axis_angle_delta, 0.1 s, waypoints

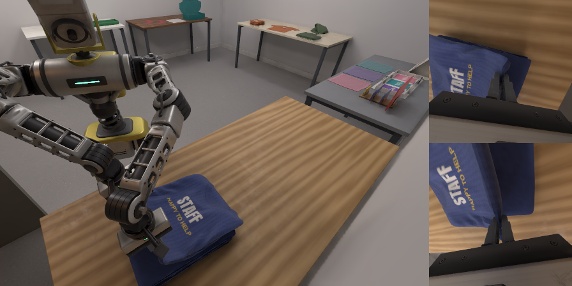R 418 96 964, -4 23 -97, 27 -93 -24, 7. L 597 151 966, 2 14 -99, 28 -95 -13, 7. Base. Camera 858 218 1540, -72 23 -65, 29 96 2

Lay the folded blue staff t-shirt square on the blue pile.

right position: 0.3 -1.1 -1.5; rotation: -0.67 -0.75 0.00 1.5; gripper: 0.6
left position: 0.3 -1.0 -1.5; rotation: -0.79 -0.61 -0.03 1.7; gripper: 0.6
base: 0.0 0.0 0.0
